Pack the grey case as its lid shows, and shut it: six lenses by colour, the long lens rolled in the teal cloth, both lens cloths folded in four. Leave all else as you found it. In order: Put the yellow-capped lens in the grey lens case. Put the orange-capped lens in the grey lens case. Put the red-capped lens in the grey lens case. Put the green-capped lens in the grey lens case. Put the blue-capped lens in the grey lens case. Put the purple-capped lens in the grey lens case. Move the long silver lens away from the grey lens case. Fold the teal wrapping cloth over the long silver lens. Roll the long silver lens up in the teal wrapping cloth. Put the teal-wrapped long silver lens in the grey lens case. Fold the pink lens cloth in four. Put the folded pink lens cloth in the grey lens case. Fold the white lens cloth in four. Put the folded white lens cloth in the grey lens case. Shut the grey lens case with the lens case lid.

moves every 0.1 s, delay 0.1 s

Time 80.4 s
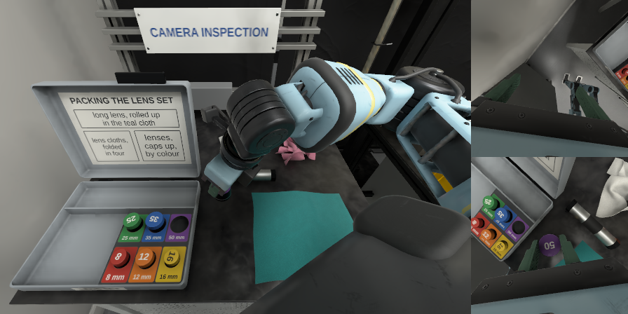C545 R483589313468593519551500586039e570547333 L361551228500600500586500551110e378515156 E470545

R458505482500486501500e459501503
R460506483500487501500e462503501
R469512487500490500500e469507499
R480517491500494500500e479510498
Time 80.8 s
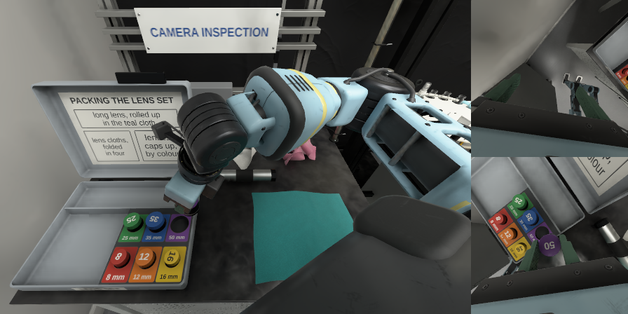C545 R466592305465593512533500594039e553548333 L361551228500600500586500551110e379515156 E470545

R491517496e492510499
R497512499
R500507500
hold
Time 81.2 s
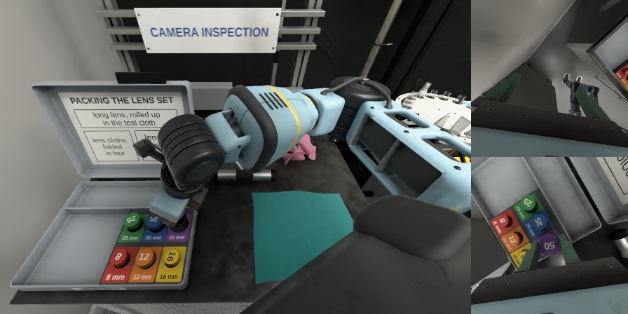C545 R462598304465593511530500596039e551551332 L361551228501600500586500551110e378515156 E470545

hold
hold
R501500500
R501502500
R500504499
